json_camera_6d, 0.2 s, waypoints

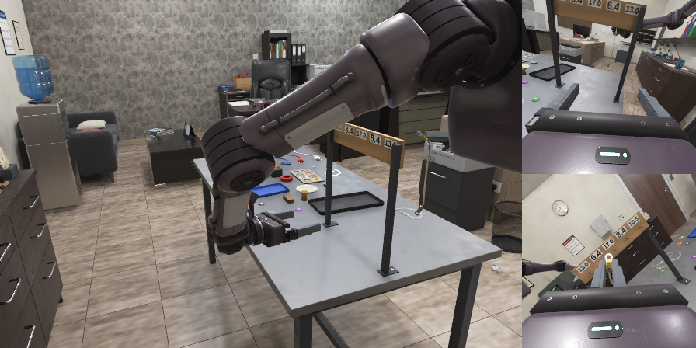R 514 -116 1099, -100 -7 -6, -8 29 95, 11. L 107 123 939, 87 -12 47, 48 18 -86, 110. Base. Camera 634, -3 -94 -33
{"right": {"position": [0.514, -0.116, 1.099], "rotation": [0.051, -0.954, 0.295, -0.076, 0.291, 0.954], "gripper": 0.011}, "left": {"position": [0.107, 0.123, 0.939], "rotation": [-0.018, -0.977, -0.213, 0.484, 0.178, -0.857], "gripper": 0.110}, "base": [0.000, 0.000, 0.000]}

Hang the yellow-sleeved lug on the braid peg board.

{"right": {"position": [0.513, -0.117, 1.098], "rotation": [0.054, -0.955, 0.290, -0.078, 0.286, 0.955], "gripper": 0.000}, "left": {"position": [0.107, 0.123, 0.938], "rotation": [-0.018, -0.977, -0.215, 0.484, 0.179, -0.856], "gripper": 0.110}, "base": [0.000, -0.001, 0.001]}
